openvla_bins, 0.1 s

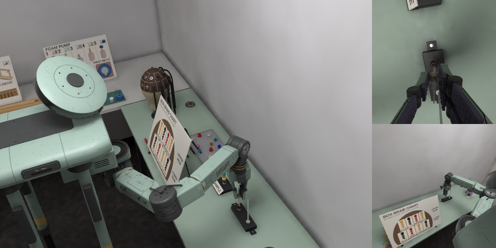R 216 284 1680, 8 82 57, 98 -18 12, 16. Base. Camera 2096, -9 -82 -57

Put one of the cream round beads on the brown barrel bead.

129 134 132 128 128 128 1 128 128 128
